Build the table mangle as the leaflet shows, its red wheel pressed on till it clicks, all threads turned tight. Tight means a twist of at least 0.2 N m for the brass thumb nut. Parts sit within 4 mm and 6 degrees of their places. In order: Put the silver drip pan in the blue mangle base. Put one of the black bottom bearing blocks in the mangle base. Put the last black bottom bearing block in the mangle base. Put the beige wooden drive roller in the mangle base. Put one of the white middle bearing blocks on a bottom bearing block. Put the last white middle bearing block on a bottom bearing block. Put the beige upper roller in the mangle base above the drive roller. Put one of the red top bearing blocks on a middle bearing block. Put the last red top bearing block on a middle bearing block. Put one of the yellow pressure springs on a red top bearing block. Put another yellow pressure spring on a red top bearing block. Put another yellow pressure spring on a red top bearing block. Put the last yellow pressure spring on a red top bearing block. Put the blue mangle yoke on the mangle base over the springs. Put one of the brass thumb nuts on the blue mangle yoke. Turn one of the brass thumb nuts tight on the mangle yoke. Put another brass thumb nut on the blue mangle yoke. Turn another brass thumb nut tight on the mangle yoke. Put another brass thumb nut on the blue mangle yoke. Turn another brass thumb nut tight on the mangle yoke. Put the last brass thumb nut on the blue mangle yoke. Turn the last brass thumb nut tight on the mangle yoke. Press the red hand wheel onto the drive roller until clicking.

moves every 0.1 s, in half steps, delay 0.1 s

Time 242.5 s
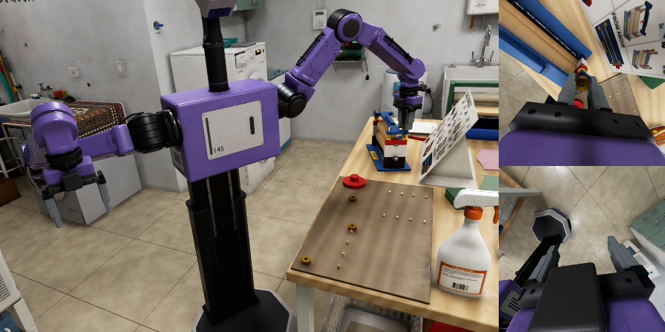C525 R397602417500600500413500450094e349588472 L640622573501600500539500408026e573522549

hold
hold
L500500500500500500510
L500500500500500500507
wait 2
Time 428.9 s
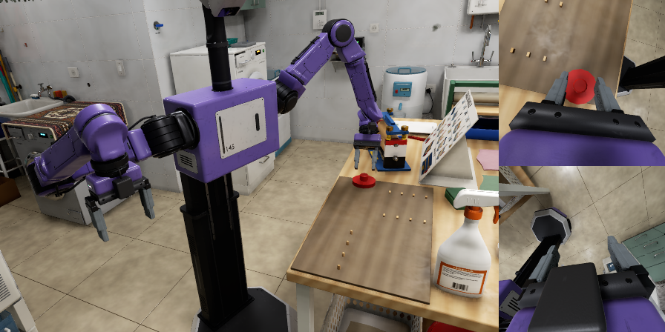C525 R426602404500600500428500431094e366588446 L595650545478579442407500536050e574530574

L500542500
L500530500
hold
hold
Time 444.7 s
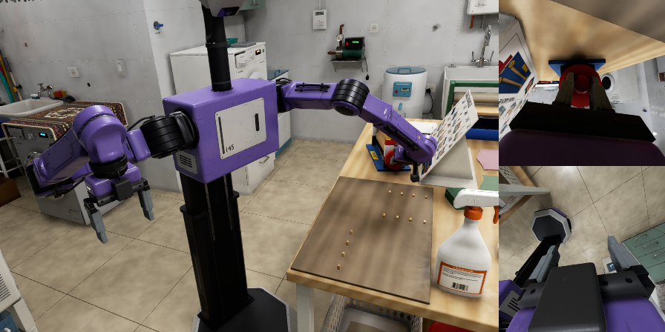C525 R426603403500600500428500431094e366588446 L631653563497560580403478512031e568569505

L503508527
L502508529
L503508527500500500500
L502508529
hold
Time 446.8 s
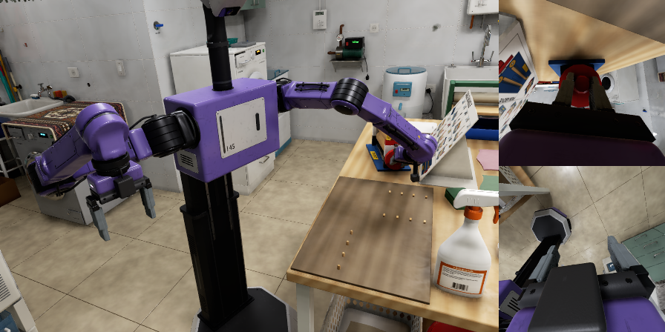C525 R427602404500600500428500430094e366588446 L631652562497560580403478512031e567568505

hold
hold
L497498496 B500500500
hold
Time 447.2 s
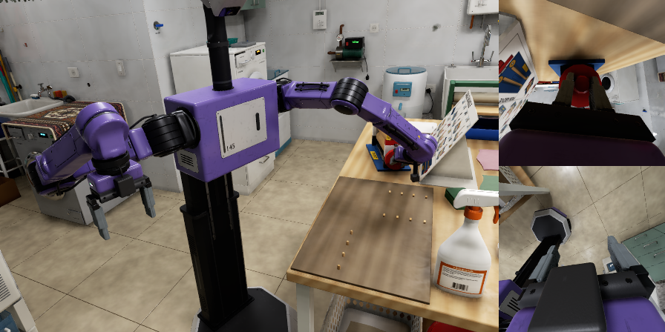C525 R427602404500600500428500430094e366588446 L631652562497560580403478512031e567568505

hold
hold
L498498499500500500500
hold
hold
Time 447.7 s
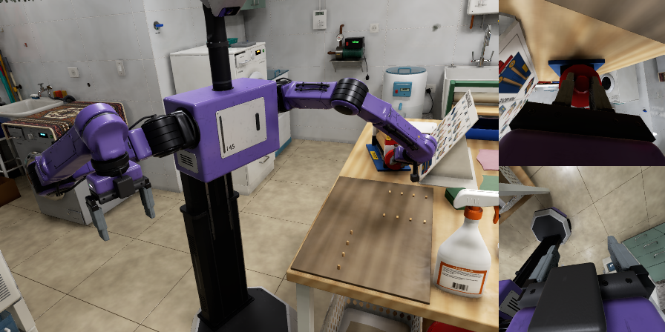C525 R427602404500600500428500431094e366588446 L631652562497560580403478512031e567568505

hold
L500498500
hold
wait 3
L499500502500500500519
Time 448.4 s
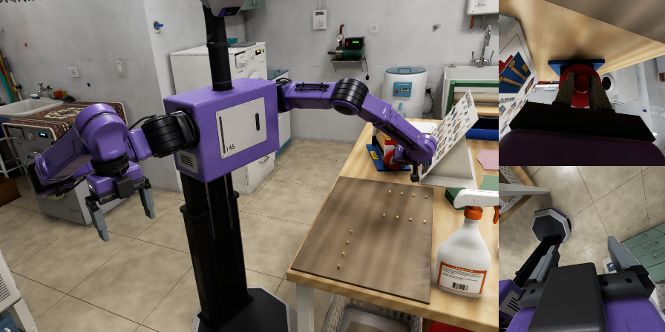C525 R427602404500600500428500430094e366588446 L631652562497560580403478512031e567568505

hold
hold
hold
R500500500 L499496490
L499486469
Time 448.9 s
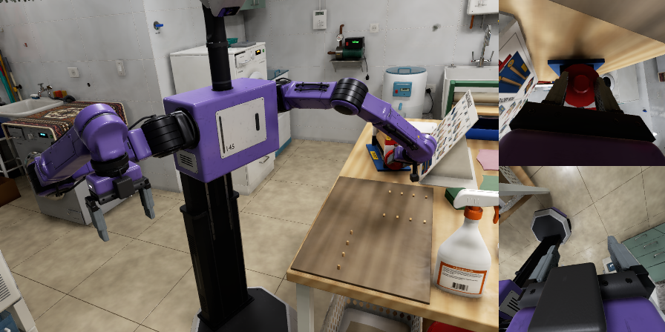C525 R427602404500600500428500430094e366588446 L631652562497560580403478512050e567568505

L500472447
L500456431
R498500499 L497440427
L493418434
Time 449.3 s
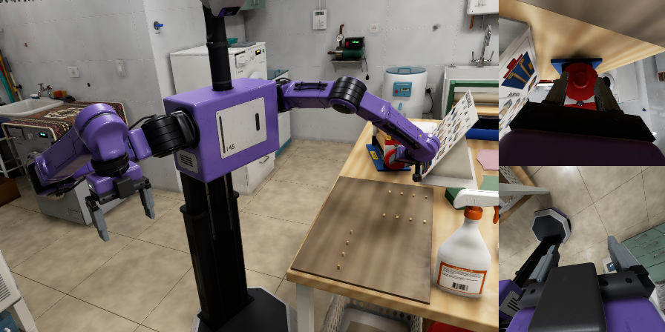C525 R427602404500600500428500430094e366588446 L631649556497560580403478512050e565566504

L490406449500498500500
L489406466e476432505
L491418479e484438512
L494438490e491446516
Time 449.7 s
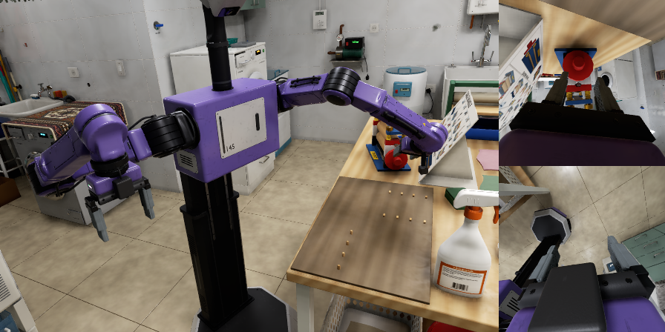C525 R426602403500600500428500430094e366588446 L630636547497560580403479512050e560558502

L497458496e497462514
L500476500e502474513
L501486498e503482511
hold
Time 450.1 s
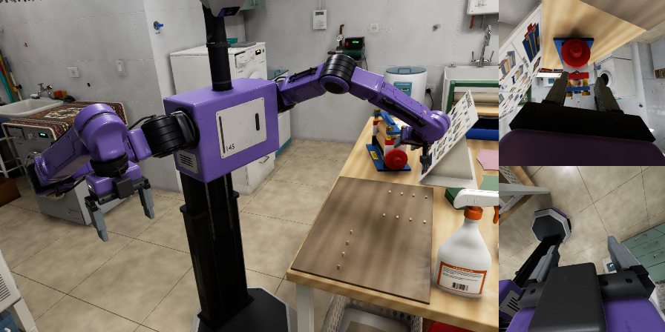C525 R426602404500600500428500430094e366588446 L629627545497560580403479512050e559551504

hold
hold
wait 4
L502502501
hold
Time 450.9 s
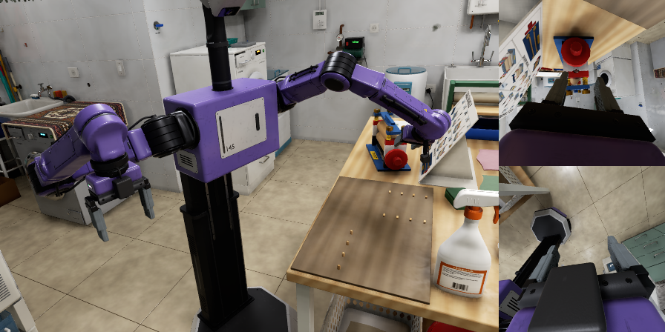C525 R426602404500600500428500430094e366588446 L629627545496560580403479512050e560549505

hold
L500500500
hold
hold
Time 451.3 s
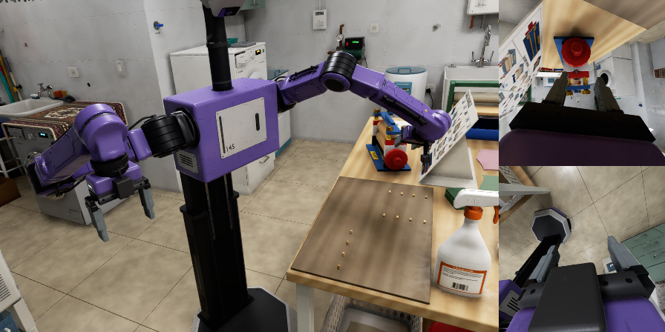C525 R426602404500600500428500430094e366588446 L629627545496560580403479512050e560550505

hold
hold
hold
hold
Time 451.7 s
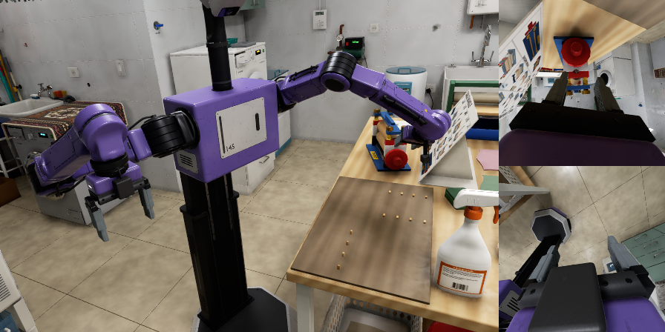C525 R426602404500600500428500430094e366588446 L629627545496560580403479512050e560550505

done
